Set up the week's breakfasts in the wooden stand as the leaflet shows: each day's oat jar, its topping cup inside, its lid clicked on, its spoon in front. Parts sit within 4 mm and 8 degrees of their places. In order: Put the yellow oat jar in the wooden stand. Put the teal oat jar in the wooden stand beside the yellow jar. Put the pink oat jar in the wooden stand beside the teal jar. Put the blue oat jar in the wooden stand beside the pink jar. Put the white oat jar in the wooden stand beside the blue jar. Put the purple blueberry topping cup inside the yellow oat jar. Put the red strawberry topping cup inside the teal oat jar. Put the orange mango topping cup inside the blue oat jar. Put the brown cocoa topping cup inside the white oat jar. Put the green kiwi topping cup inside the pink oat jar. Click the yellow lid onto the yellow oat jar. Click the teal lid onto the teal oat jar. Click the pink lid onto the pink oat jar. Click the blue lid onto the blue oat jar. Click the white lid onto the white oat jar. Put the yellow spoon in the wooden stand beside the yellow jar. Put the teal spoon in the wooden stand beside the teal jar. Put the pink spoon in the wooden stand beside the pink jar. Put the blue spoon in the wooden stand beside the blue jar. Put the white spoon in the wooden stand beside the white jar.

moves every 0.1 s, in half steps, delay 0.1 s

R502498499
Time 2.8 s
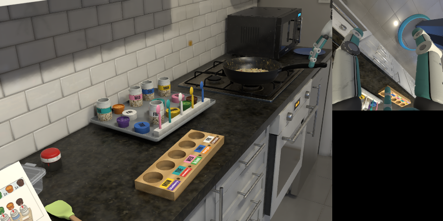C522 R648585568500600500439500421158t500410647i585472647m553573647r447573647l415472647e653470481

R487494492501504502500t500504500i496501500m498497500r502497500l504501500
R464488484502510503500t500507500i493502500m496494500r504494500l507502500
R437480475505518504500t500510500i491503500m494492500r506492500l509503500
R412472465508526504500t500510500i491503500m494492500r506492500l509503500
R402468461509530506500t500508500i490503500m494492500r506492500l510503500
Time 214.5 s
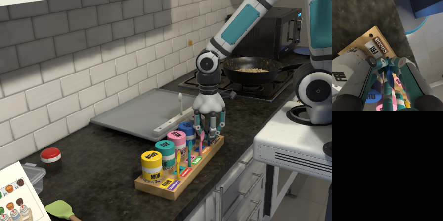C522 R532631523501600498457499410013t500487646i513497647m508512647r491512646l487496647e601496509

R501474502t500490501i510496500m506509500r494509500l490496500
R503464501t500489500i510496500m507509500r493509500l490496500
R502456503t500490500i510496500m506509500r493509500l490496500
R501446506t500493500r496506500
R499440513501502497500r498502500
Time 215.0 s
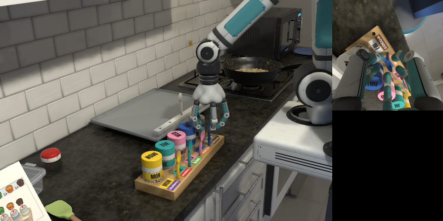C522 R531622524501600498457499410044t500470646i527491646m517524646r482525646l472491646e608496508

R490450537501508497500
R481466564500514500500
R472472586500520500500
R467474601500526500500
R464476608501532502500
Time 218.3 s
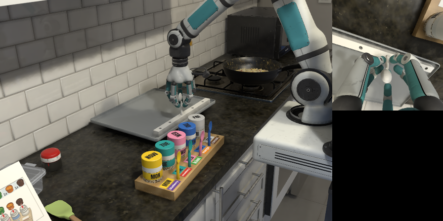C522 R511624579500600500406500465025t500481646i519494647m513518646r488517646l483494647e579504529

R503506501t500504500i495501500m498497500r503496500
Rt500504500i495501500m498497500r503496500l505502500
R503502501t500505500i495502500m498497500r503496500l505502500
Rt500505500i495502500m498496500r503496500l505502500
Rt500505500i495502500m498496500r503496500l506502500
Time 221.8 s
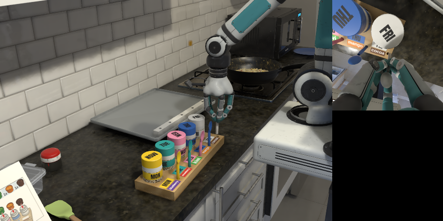C522 R541623539500600500590500543005t500492647i510497648m508509647r495509648l492498650e612496506

R501498502500500500500
hold
Rm492490493
hold
hold
R504500502491500501500
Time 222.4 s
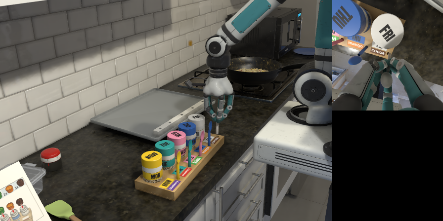C522 R541623539500600500590500543005t500492647i510497648m508510647r495509648l493498650e612496506

R504500502485502502500
R504502502489502502500t501510494i487507492r509488492
R503506501
R503508501
R503508501t501508495i488506493m493491494r507489492l518503490
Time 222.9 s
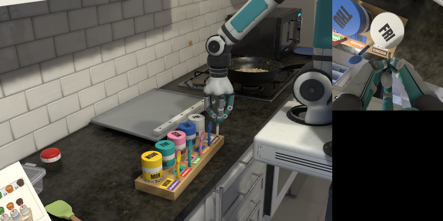C522 R541624539499600493591504542005t500492647i510498648m508510647r495509648l492499650e611496507

R503510501t501507496i490505494m494493495r506491494l515502492
R501510502t501507496
R501510502t501507496
R503510501t501507496
R503510501
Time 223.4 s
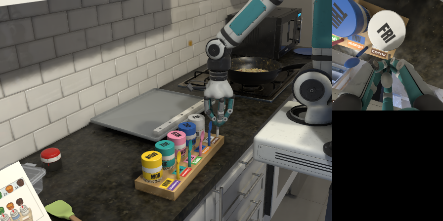C522 R541627539499600493591504542006t500492647i510498648m508510647r495509648l492499651e608496508

R501510502t500508496r507490494l517502491
R501510502
R503510501r507490494
R503510501r507490493l516503491
R503508501
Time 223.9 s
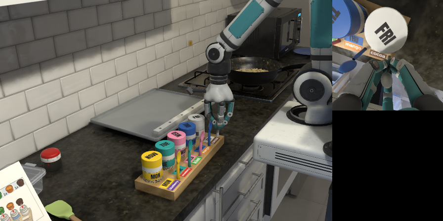C522 R541630539499600493591504542005t500492647i510498648m508510647r495509648l492499650e606496509

hold
R503502501m494492495
Rt500509495i488505493m493491494r508489492l518503490
Rm493490493r509488492l520503489
R501500502t500510494i487506492r509488491l521503488
hold
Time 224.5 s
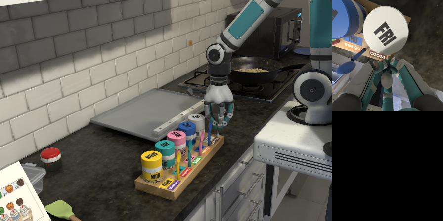C522 R541630539499600493591504542005t500492647i510498648m508510647r495509648l492499650e605496510

hold
Rm492490493
hold
hold
hold
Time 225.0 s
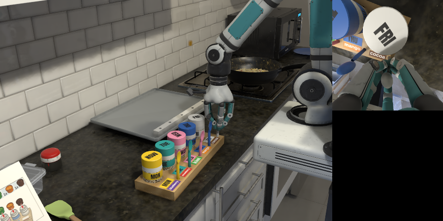C522 R541630539499600493591504542005t500492647i510498648m508510647r495509648l492499650e605496510

Rt500509494r510488491l520504488
Ri488506493r510489493l519504489
Rt500503497i495503497m496495497r506495497l508503496
Rt500498500i501500500m499500500r502500500l498502501
R502502499t500498500i501500500l497501499
Rt500498500i501500500m500501500r501500499l497501498
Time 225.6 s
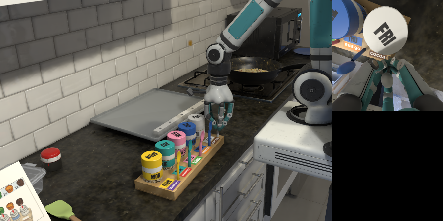C522 R541630539499600493591504542007t500491647i511498648m508510648r495510649l491499651e605496510

R503502501499500498500i501501500r501500499l497500498
Rt500498500i501500500m501502500r500501499l496499499
R501496502t500495500i504499499m503504499r498504499l493498499
R501492502t500492500i507497498m504506499r496505499l491497499
R501486502t500491500i508497498m505508499r495506499l490496499
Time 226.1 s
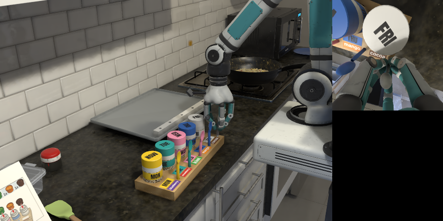C522 R541631539500600492591503542012t500487647i514497648m509513648r495512648l486499649e605496510

R501478502t500490500i509496499m506509500r494507499l491495499
R503468501t500490500i509496500m506509500r493508500l491495499
R503460501t500490500i510496500m507509500r492509500l490495499
R501450497t500493500
R499442494m502503500r496504500l496498500
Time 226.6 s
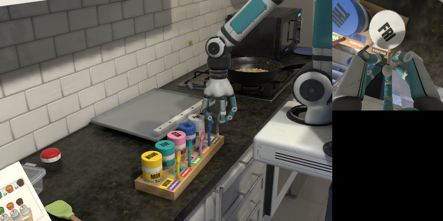C522 R541624539500600492591504542040t500472647i526492646m517524647r486522647l473493647e610496507

R493444474
R484456449m499499500
R475462423r499500500l500499500
R470462410500500500500r499500500
R469460406504500500500m500499500
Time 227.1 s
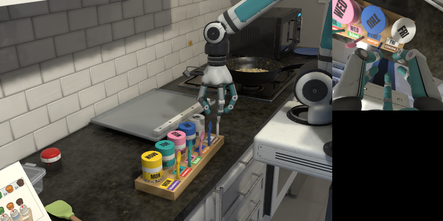C522 R538610528500600493591503542048t500468647i530491646m519527646r482526647l469491646e621497504

R470460408509500499500
R477466422507500500500
R485472446504500500500
R491482470
R498494489
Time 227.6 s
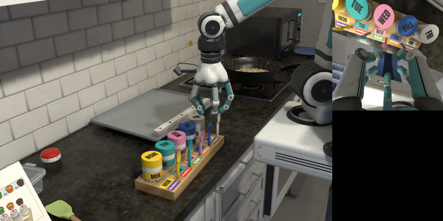C522 R530601506500600500591500542048t500468647i530491646m519526646r482526647l469490646e624497508

R500498500498500501500
hold
hold
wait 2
R501500502
hold
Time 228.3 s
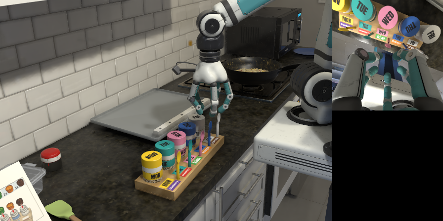C522 R530600504500600500591500542048t500468647i530491646m519526646r482526647l469490646e624497508

hold
hold
hold
hold
hold
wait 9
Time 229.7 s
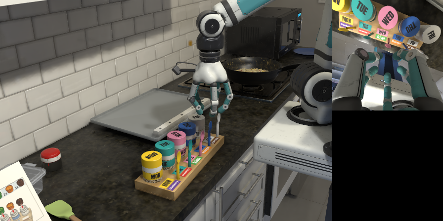C522 R530600504500600500591500542048t500468647i530491646m519526646r482526647l469490646e623497508

done
